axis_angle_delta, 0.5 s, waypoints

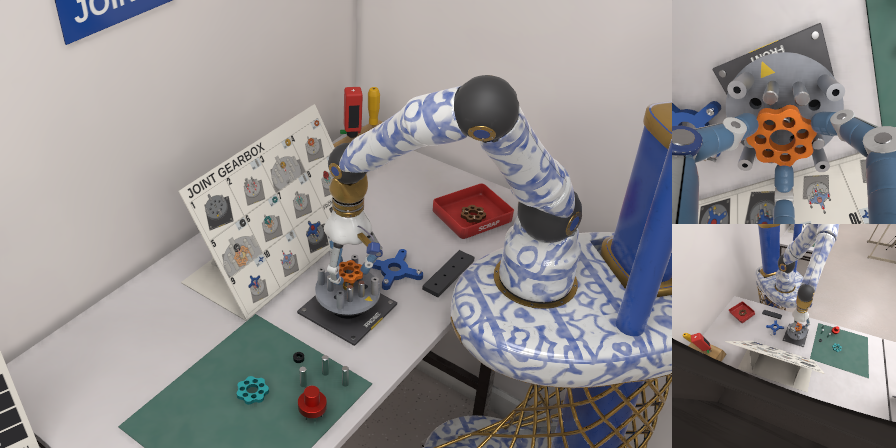R 407 -119 108, 0 0 -100, 98 -19 0, 52, tips 0 -33 146, 30 17 146, -30 17 146. Base. Camera 662 1025 1148, -16 -77 -62, -98 20 0

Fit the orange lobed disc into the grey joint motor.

position: 0.0 -0.1 -2.2; rotation: -0.33 -0.48 0.81 0.9; gripper: 3.7; thumb: 0.0 1.4 -0.5; index: -1.9 -1.0 -0.7; middle: 2.0 -1.0 -0.7
base: 0.0 0.0 0.0
